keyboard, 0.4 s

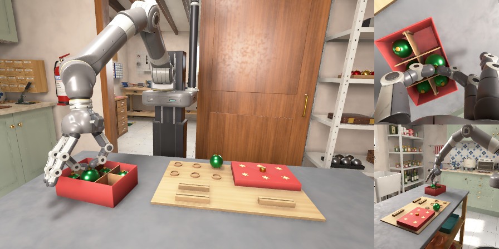R -288 276 537, 11 98 -19, -64 -7 -76, 3, tips 0 -16 158, 30 102 173, 0 10 160, -30 94 176. Camera 370, 1 24 97, 100 -3 0

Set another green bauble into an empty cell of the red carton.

> f24 x3
